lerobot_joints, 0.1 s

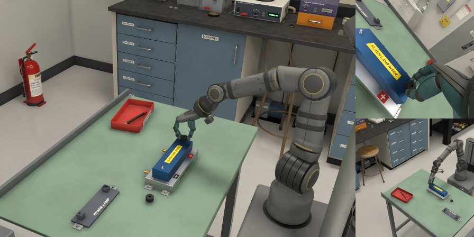R joints -67 -16 -82 122 -4 26 -22, 456 -94 85, 0 0 -100, 100 9 0, 17, tips 13 24 104, 18 55 106, 3 53 105. Torso joints 466. Base. Camera 43 1015 842, 32 -80 -50, -92 -40 5
{"j1.pos": -66.7, "j2.pos": -16.4, "j3.pos": -81.6, "j4.pos": 121.6, "j5.pos": -4.2, "j6.pos": 26.4, "j7.pos": -21.6, "grip.pos": 21, "thumb_x.pos": 12.9, "thumb_y.pos": 24.0, "thumb_z.pos": 104.5, "index_x.pos": 17.8, "index_y.pos": 54.8, "index_z.pos": 105.8, "middle_x.pos": 3.2, "middle_y.pos": 52.8, "middle_z.pos": 105.3, "t1.pos": 466.5, "forward.pos": 0.0, "left.pos": 0.0, "turn_left.pos": 0.0}

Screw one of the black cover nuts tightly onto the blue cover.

{"j1.pos": -38.4, "j2.pos": -5.9, "j3.pos": -49.6, "j4.pos": 124.5, "j5.pos": -25.0, "j6.pos": 25.0, "j7.pos": 29.4, "grip.pos": 3, "thumb_x.pos": 14.6, "thumb_y.pos": 42.4, "thumb_z.pos": 98.4, "index_x.pos": 16.9, "index_y.pos": 42.6, "index_z.pos": 101.4, "middle_x.pos": 3.7, "middle_y.pos": 45.9, "middle_z.pos": 102.3, "t1.pos": 467.0, "forward.pos": 0.0, "left.pos": -0.2, "turn_left.pos": 0.0}
